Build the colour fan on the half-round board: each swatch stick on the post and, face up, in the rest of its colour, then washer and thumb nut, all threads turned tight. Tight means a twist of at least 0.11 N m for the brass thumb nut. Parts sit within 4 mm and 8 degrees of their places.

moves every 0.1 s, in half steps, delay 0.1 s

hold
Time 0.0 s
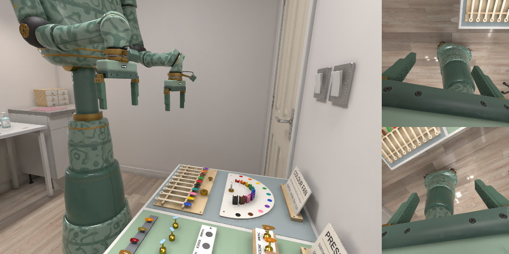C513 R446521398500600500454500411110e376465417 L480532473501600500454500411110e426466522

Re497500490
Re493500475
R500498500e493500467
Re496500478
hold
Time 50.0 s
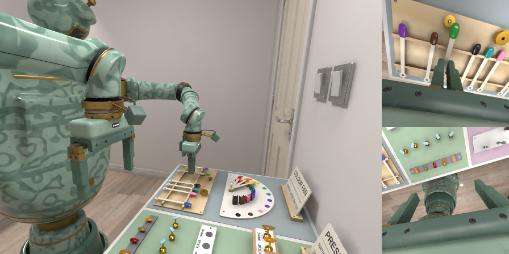C513 R461551337500600499468499405110e423487275 L503585420500600500478500402007e488514489

L586480465500480500500
L588482463500478498500
L590488463500476498500
L590492465498476498500
L582496467498476498500
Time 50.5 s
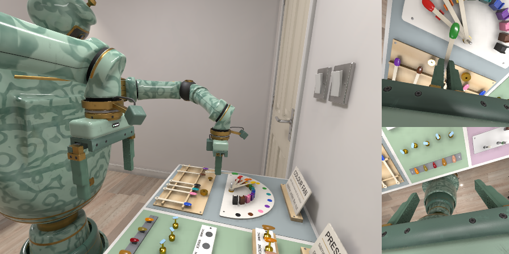C513 R461551337500600499468499405110e423487275 L527580410500600500498500400007e494511475

L572500470500476498500
L557504477500480500500
L543506482500484498500
L529510490500488498500
L514510495500492498500
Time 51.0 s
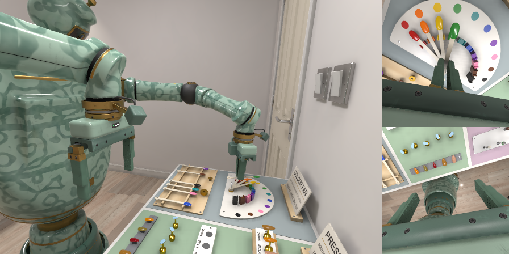C513 R461551336500600499468499405110e423487275 L544581403500600500517500401007e498513459

L504506498
hold
hold
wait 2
L500502502
L500504500
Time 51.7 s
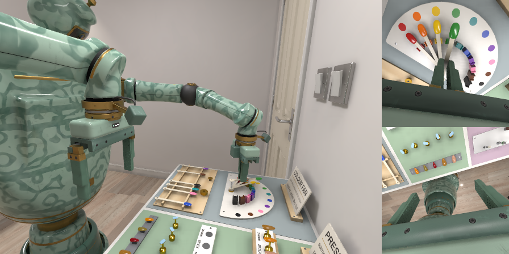C513 R461551336500600499468499405110e423487275 L545582403500600500519500402007e498514456

L500506500
L500508500
L500508500
L498508500
L498504500
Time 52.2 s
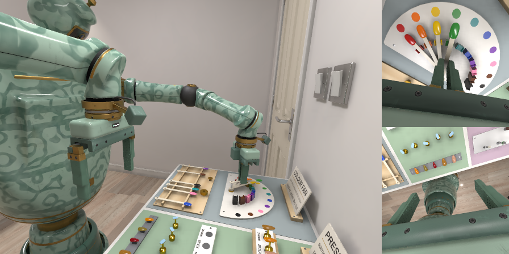C513 R461551337500600499468499405110e423487275 L545584403500600500519500402007e498515456

hold
hold
L500506500
L500514500
L498518500
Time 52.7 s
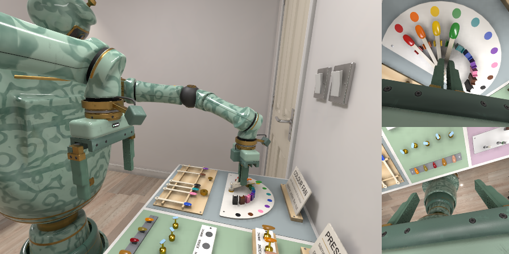C513 R461551337500600499468499405110e423487275 L545586403500600500519500402007e498516456

L498514502
L500508502
L500504500500498500511
hold
L498500500500500500500
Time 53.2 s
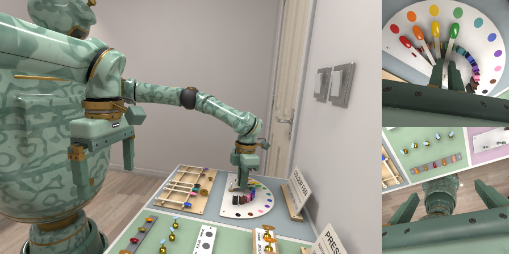C513 R461551337500600499468499405110e423487275 L545589403500600500520500402012e498518455

hold
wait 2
L498492502
L496482502
L486468501500502500500
L472458498500504500500
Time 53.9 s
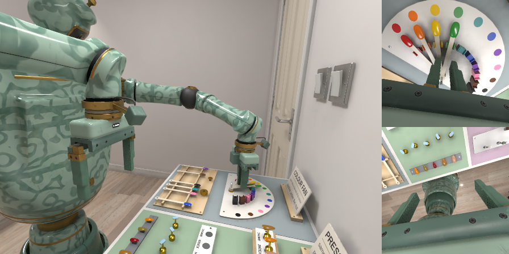C513 R461551337500600499468499405110e423487275 L545587403500600500520500402018e498517456

L448458499500508500500
L426466500500512500500
L412478501500516500500
L406486501500520502500
L402496498500520502500
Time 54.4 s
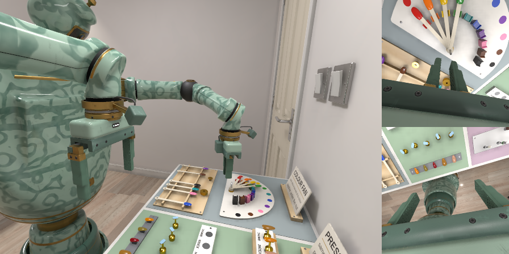C513 R461551337500600499468499405110e423487275 L529578403501600500511500401018e497510466

L402504498500520502500
L404510500500522502500
L408514499500522500500
L418518499500520500500
L432520500500520502500
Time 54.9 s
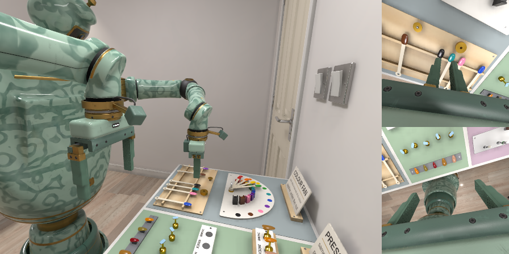C513 R461551337500600499468499405110e423487275 L503580402501600500491500400018e495509473

L448522499500518502500
L462522498500514502500
L476518499500510502500
L488512501500506500500
L496506502
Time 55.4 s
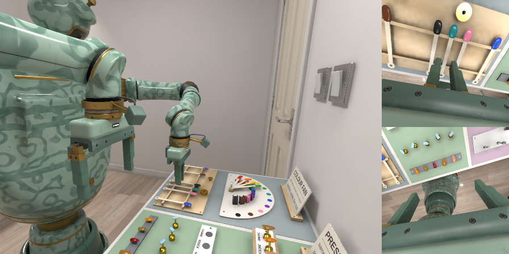C513 R461551336500600499468499405110e423487275 L490586402500600500476500403018e495513472

hold
hold
hold
L500506500
L500514500
L500516500500498500500
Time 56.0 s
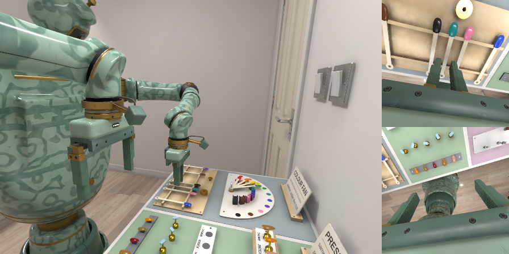C513 R461551337500600499468499405110e423487275 L490587402500600500475500403018e495514472

L500514502
L500508502
hold
L498500500
L498500500500500500488
hold
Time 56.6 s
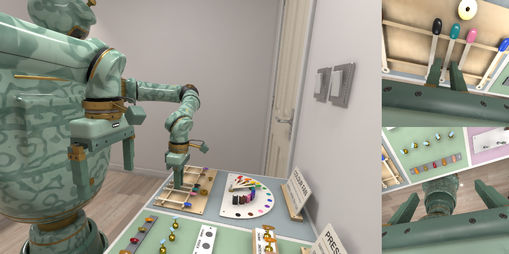C513 R461551337500600499468499405110e423487275 L490590402500600500476500403018e495516472

hold
hold
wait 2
L504492500
L510482499
L528476500
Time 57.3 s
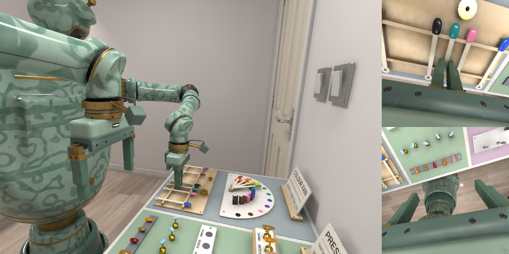C513 R461551337500600499468499405110e423487275 L491590402500600500476500403007e495515472

L550472499500498500500
L572472496500496500500
L586476495500496500500
L594480495500494500500
L598484496500492500500
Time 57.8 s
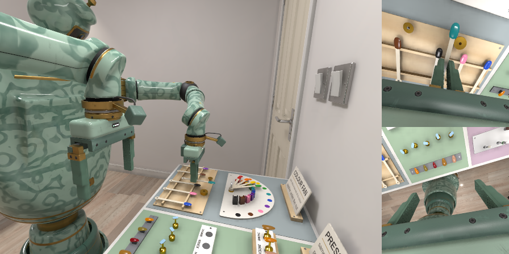C513 R461551337500600499468499405110e423487275 L506583402500600500478500402007e495512471

L600488496500492500500
L598492496500492498500
L590496497500492498500
L580500497500492498500
L564504496500494498500
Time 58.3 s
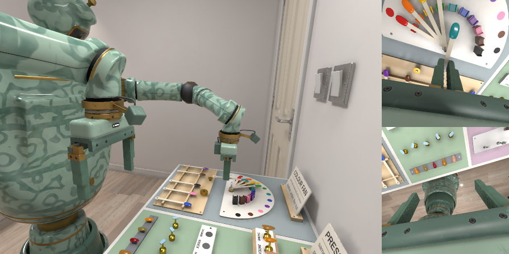C513 R461551336500600499468499405110e423487275 L533580401499600500485500401007e497513462

L548508499502496498500
L530510500500496498500
L516508499
L506504498500498498500
L502502500
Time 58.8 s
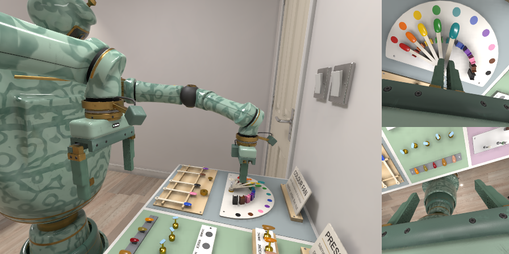C513 R461551337500600499468499405110e423487275 L545582400500600500490500401007e498516454

hold
hold
L498498500
hold
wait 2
L500502500
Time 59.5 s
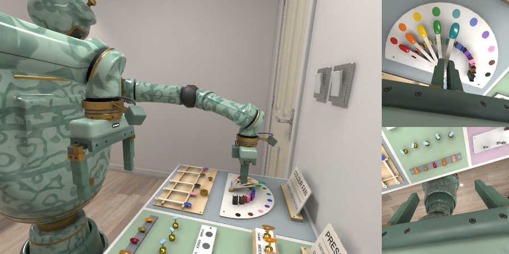C513 R461551336500600499468499405110e423487275 L545582400500600500490500400007e498516454

L500504500
L500506498
L498508500
L498508500
L500506500
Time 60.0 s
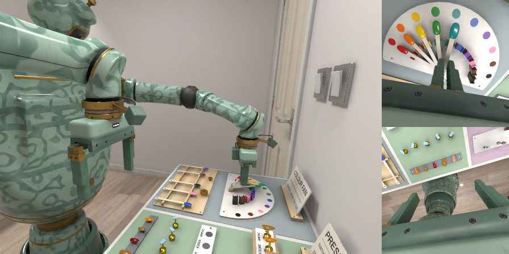C513 R461551336500600499468499405110e423487275 L545584400500600500490500400007e498517453

L500504500
hold
hold
hold
L498506500
L498512500
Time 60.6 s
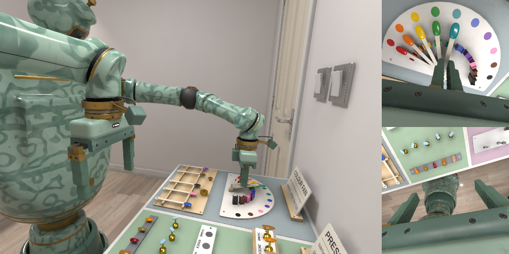C513 R461551337500600499468499405110e423487275 L545585400500600500490500400007e498517453

L498514500
L500512500
L500508500
L498502500500500500511
hold
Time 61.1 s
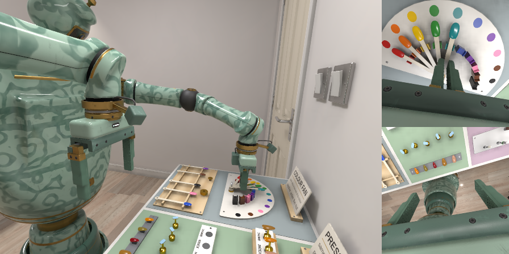C513 R461551337500600499468499405110e423487275 L545588400500600500490500400007e498519452

hold
hold
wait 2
L498490500
L494482500
L480470495500502500500
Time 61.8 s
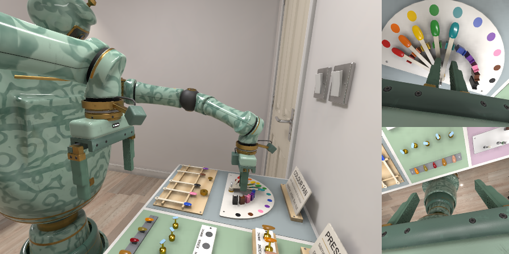C513 R461551336500600499468499405110e423487275 L545587400500600500490500400018e498519453

L463462490e501468520
L437464480500502500500
L417472475500504500500
L404482470500506500500
L398490468500506502500
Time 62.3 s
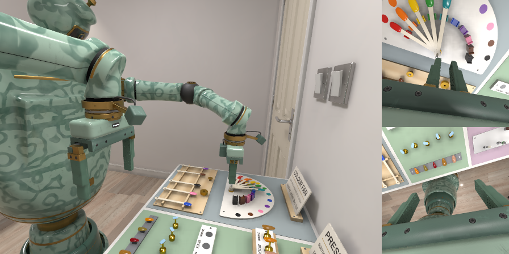C513 R461551336500600499468499405110e423487275 L532579396501600500488500401018e498512458

L396498468500506502500
L396502468500506502500
L396508468500508502500
L402512470500508502500
L413516473500506502500
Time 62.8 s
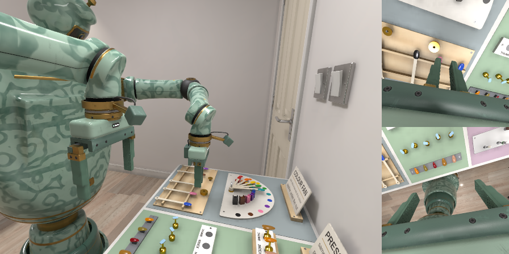C513 R461551337500600499468499405110e423487275 L504579387501600500482500402018e498509457

L425518478500506500500
L441518483500506500500
L457518487
L474516492500504502500
L488512497
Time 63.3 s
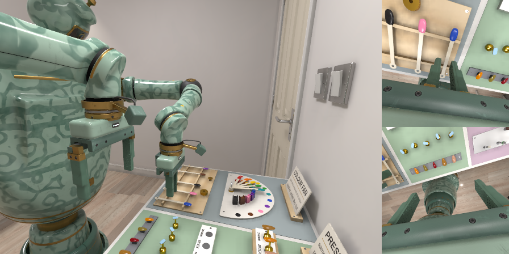C513 R461551336500600499468499405110e423487275 L486584381501600500477500403018e498510450

L494508498
L498502500
hold
hold
L500506502
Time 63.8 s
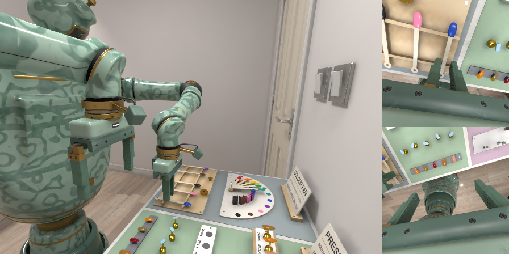C513 R461551336500600499468499405110e423487275 L484586381500600500475500403018e498511449

L500514502
L500516502
L500514502
L498508502
L500504500
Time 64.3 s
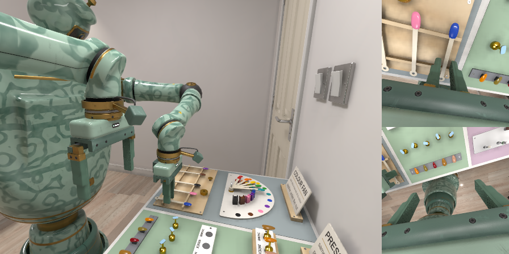C513 R461551336500600499468499405110e423487275 L485589381500600500475500403018e498514449

hold
hold
L498498500500502500488
hold
hold
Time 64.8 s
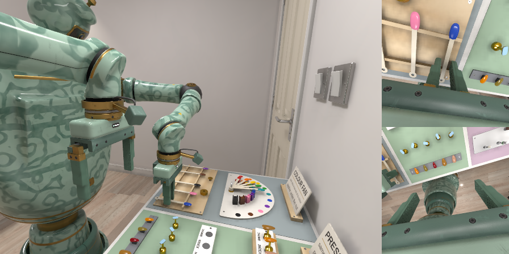C513 R461551336500600499468499405110e423487275 L485590381500600500475500403017e498514449

hold
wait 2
L502492502
L510484505
L526478508
L541476512
